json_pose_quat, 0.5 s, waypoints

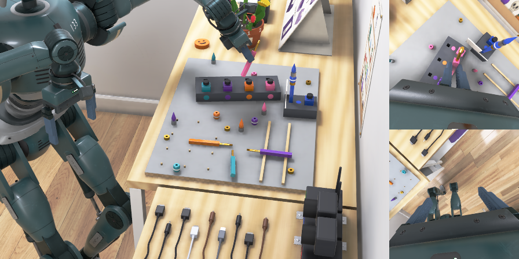R 368 -195 1089, 0 0 -100, 0 -100 0, 110. L 400 502 961, 26 42 -87, 85 -53 0, 11. Base. Camera 1330 -985 1967, -49 64 -59, 80 60 -1
{"right": {"position": [0.368, -0.195, 1.089], "rotation": [0.000, 1.000, 0.000, 0.000], "gripper": 0.110}, "left": {"position": [0.400, 0.502, 0.961], "rotation": [0.126, -0.846, -0.468, -0.223], "gripper": 0.011}, "base": [0.000, 0.000, 0.000]}

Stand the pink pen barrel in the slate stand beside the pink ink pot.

{"left": {"position": [0.414, 0.575, 0.946], "rotation": [0.148, -0.852, -0.343, -0.366], "gripper": 0.000}}
